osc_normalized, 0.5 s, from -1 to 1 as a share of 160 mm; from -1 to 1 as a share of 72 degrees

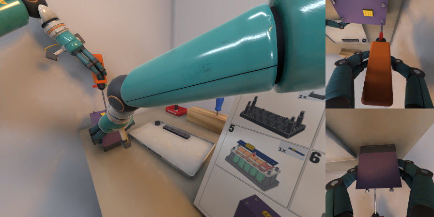R 367 382 54, 18 68 -71, -97 26 0, 74, tips 0 -49 145, 12 42 146, -12 42 146. L 431 515 250, 54 -20 -82, 28 96 -4, 36, tips 0 27 145, 12 -26 146, -12 -26 146. Base. Head 33 20. Camera 186 51 267, 79 51 -34, 54 -84 0

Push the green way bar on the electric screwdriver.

[0.000, 0.000, 0.000, 0.000, 0.000, 0.000, 0.06, 0.000, 0.000, 0.000, 0.000, 0.000, 0.000, 0.000, 0.000, 0.000, -0.002, 0.003, -0.076, -0.001, 0.005, -0.001, 0.68, 0.000, 0.000, 0.000, 0.000, 0.000, 0.000, 0.000, 0.000, 0.000, 0.000, 0.000, 0.000, 0.000, 0.000]
